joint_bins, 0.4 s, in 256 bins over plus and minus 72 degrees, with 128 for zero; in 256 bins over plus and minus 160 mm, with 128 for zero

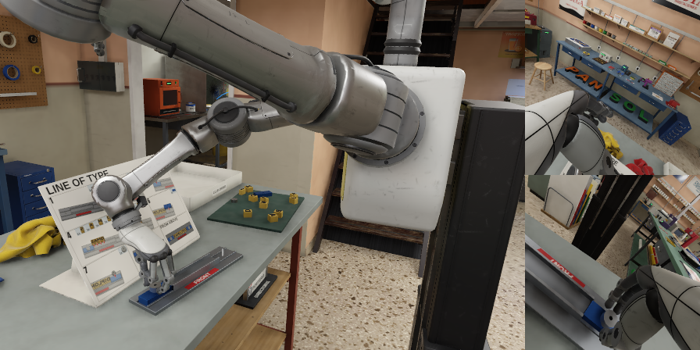R joints 86 0 -123 38 -24 79 42, 532 126 46, 0 2 -100, -99 16 0, 30, tips 15 28 134, 26 74 135, 6 74 136, -11 43 71. L joints 97 72 -51 117 -107 79 -49, 583 102 587, 43 -70 -57, -80 -59 11, 104, tips 9 10 133, 25 -112 135, 6 -113 135, -11 -113 131. Torso joints 837. Base. Camera 59 791 542, 30 -91 -27, -94 -33 4

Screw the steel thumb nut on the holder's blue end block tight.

124 112 125 100 113 153 98 74 128 128 128 128 128 128 128 128 128 128 128 128 128 128 128 128 128 128 128 255 128 128 128 128 128 128 128 128 128 128 128 128 128 128 128 128
